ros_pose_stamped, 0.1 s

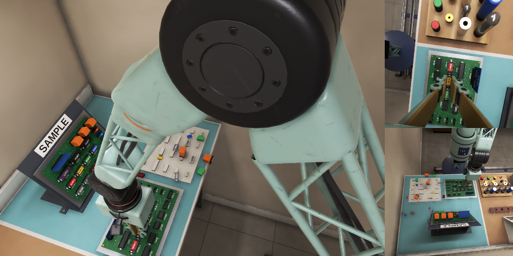R 647 -73 44, 0 0 -100, 100 1 0, 13. Camera 388 162 907, 20 -60 -77, -95 -31 -1
pose: {position: {x: 0.6470, y: -0.0733, z: 0.0439}, orientation: {x: 0.704, y: 0.710, z: -0.001, w: 0.003}}
gripper: {position: 0.0128}

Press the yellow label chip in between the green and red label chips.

pose: {position: {x: 0.6469, y: -0.0733, z: 0.0374}, orientation: {x: 0.704, y: 0.710, z: -0.001, w: 0.003}}
gripper: {position: 0.0088}
